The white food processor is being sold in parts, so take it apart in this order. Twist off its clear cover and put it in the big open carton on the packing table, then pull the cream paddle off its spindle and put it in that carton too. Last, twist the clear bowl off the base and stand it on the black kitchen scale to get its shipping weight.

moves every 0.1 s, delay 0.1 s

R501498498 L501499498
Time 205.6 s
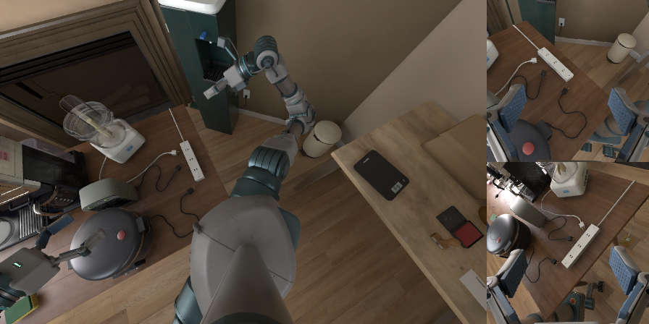C569 R476613364419558496526543586096e568645359 L405609252531553579595490469096e395644163 E436569

E491495
E467482
E434465
E401447
E376433
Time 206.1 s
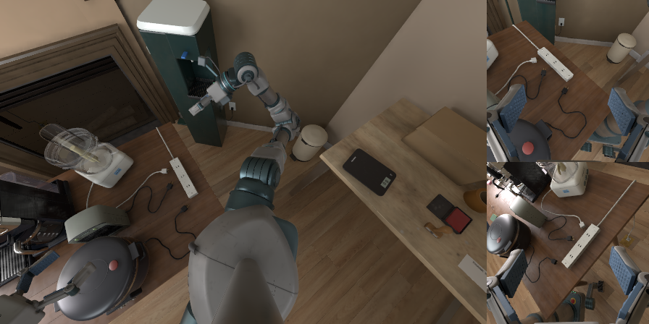C562 R449615352422558478506543590096e539647368 L405610228513553584599490491096e415646139 E423562

E363426
E366428
E383437
E414454
E450473
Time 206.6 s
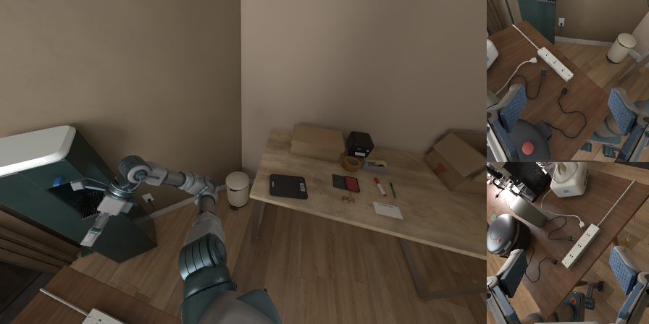C542 R389621290452558434449543575096e450653357 L430616164459553574584490554096e493652100 E385541

hold
hold
hold
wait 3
E502500
E513501
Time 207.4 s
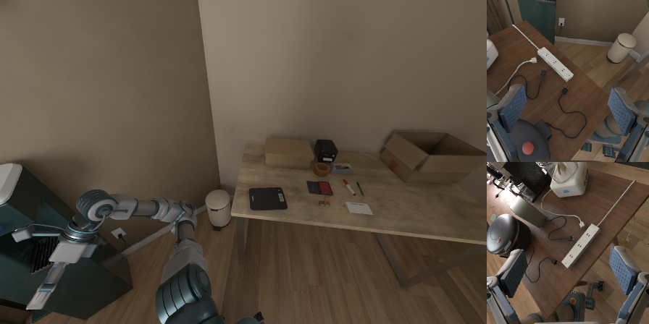C539 R384621280457558431444543571096e440654352 L436617158453553570579490560096e504652099 E381539

E533504
E558506
E584509
E609512
E631514
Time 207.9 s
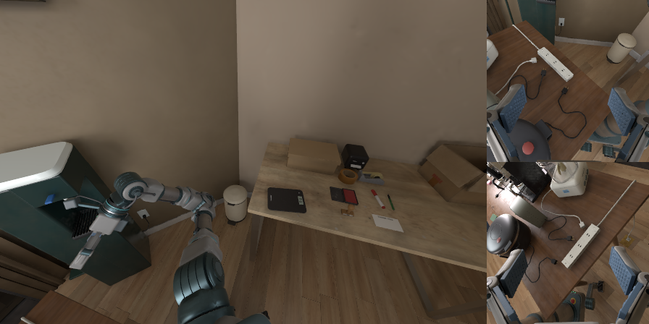C541 R401621309441558444464543583096e473653365 L420616178473553580592490538096e470652104 E395541

E649516
E663518
E673519
E678519
E679519
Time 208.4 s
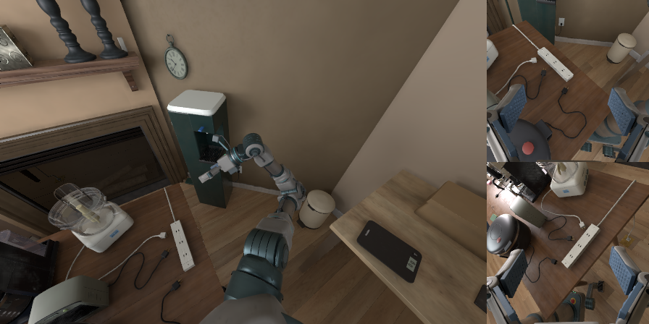C546 R493619360419558506537543582096e582651344 L408615259541553574590490457096e387650171 E443546

E674519
E664518
E651516
E633514
E611512
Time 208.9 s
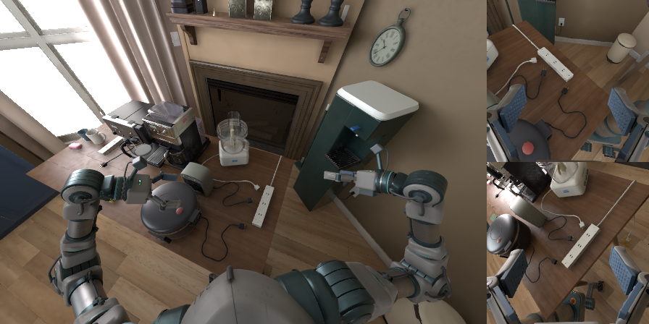C552 R597617321454558567587543522096e640650241 L465613324584553514522490403096e383648287 E495551

E586509
E559506
hold
hold
hold
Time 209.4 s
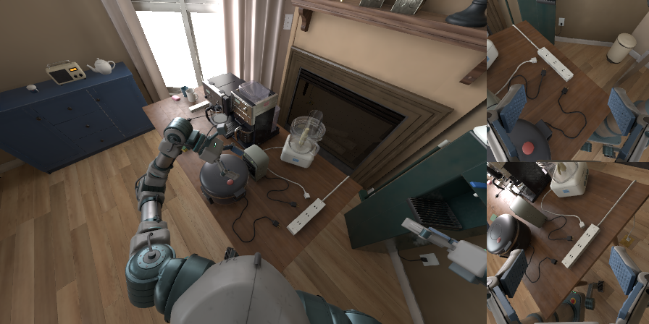C554 R623617280483558580589543488096e633649189 L502612332583553481484490402096e412648328 E517554

hold
hold
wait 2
R497501502501498500500 L498500502500498500500
R496503505502496501500 L498502504500496500500
R493507509504493502500 L497505508500493501500
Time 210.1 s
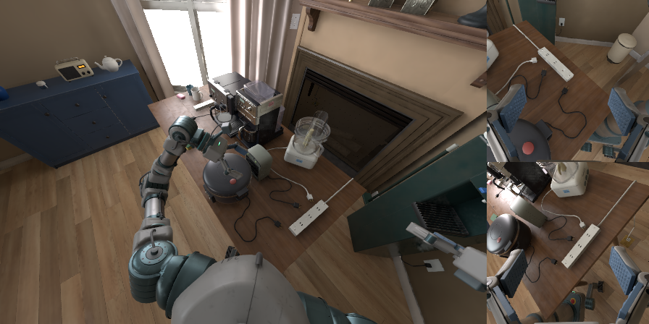C554 R623618280482557580589543489096e632650188 L503613333583553482485490402096e412648329 E517554

R490511513506490502500 L496509512501489501500
R487515516508487503500 L495512515501486501500
R486517519509484503500 L494513517501483501500
R486519520509483504500 L494514519501482502500
R486519520509484504500 L494515520501482502500
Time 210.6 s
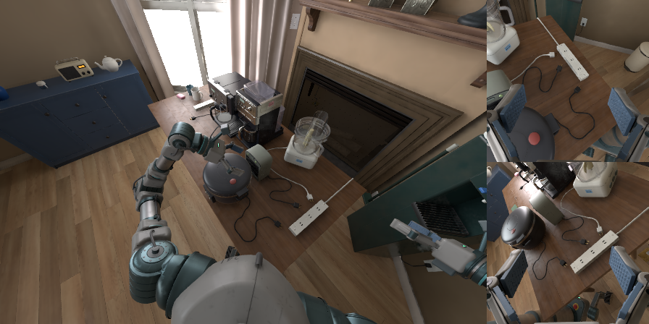C554 R618626288461546580587548515096e629657190 L502619341583555503509491401096e405649324 E517554

R485519519509484504500 L494515520500482502500
R485519519509484503500 L493515519500482502500
R485519520509484504500 L493515519501482502500
R486518520509484504500 L494514519501482501500
R486518519508485502500 L494515519501482502500
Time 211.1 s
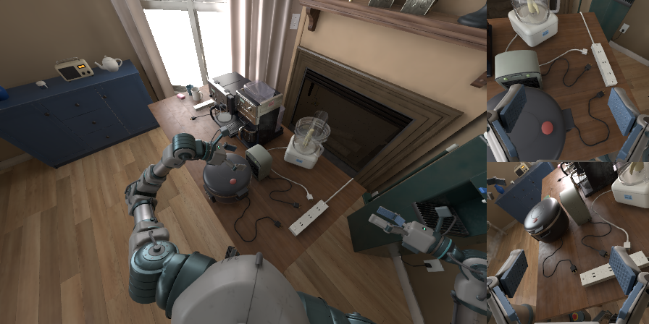C554 R611637300435529570573548548096e629663197 L499628352575558530542493409096e401650320 E517554

R485517519507487500500 L494515520501482502500
R483515519505490496500 L494514519501482502500
R482513520503494492500 L493514519501482502500
R481511520501500487500 L493514519501482502500
R480509520500504483500 L493515518501482502500
